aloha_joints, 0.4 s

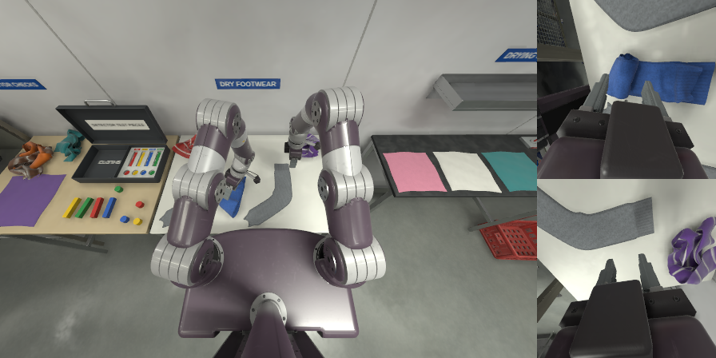R joints -10 57 -14 103 0 33 -78, 504 -113 999, 0 0 -100, 100 -4 0, 42. L joints -14 62 -5 110 153 -41 -74, 371 179 939, -31 39 -87, 85 -30 -43, 60. Torso joints 831. Base. Head 0 60. Camera 11 0 1690, 50 0 -87, 0 -100 0
[-0.251, 1.075, -0.092, 1.921, 2.668, -0.718, -1.288, 0.64, -0.168, 1.001, -0.236, 1.792, 0.006, 0.579, -1.369, 0.45, 0.831, 0.000, 0.000, 0.000, 0.000, 1.048]

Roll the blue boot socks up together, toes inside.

[-0.228, 0.926, 0.001, 2.118, 2.321, -0.404, -0.906, 0.77, -0.168, 1.000, -0.236, 1.792, 0.006, 0.578, -1.369, 0.45, 0.831, 0.000, 0.000, 0.000, 0.000, 1.048]
